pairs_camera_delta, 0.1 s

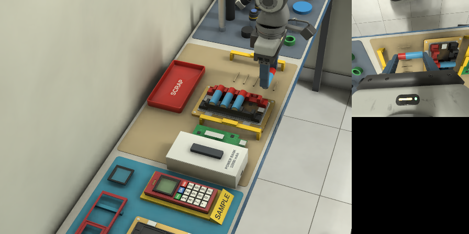R 226 -107 1295, 7 72 69, -40 65 -64, 64. Camera 896, -7 -71 -70

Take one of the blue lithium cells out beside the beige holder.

position x=+11 y=+4 z=+25 rotation rx=+0.4 ry=+0.1 rz=-0.3 grip=-10
